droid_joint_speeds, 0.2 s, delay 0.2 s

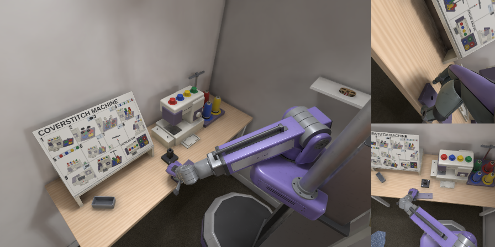R joints -50 64 23 -47 -62 66, 451 293 23, 0 -35 -94, 100 -1 0, 35, tips 15 10 122, 15 85 123, 7 36 83, -8 30 75, -18 31 66. Torso joints 694. Base. Camera 112 768 921, 41 -63 -66, -79 -61 8

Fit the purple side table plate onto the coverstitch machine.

[0.22, 0.13, 0.028, 0.03, 0.04, -0.27, 0.62, 0.000, 0.000, 0.000, 0.000, 0.000, 0.000, 0.000, 0.000, 0.000, 0.000, 0.000, 0.000, 0.000, 0.000, 0.000, 0.000, 0.000, 0.000, 0.00]
